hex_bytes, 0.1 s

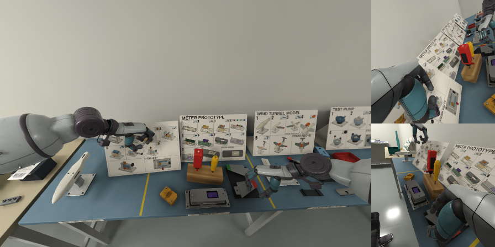R 329 601 267, -29 91 -31, -73 0 68, 34, tips 21 31 153, 30 85 154, 6 86 154. L -202 455 415, 13 99 6, -71 13 -70, 6, tips 24 -39 133, 27 -77 136, 9 -54 93. Base. Camera 688, 0 61 79, 100 0 0

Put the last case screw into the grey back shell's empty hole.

800800800800800800B6780080080080080080080080080072280572E7F87FE838F23800800800800800800800800800800800800
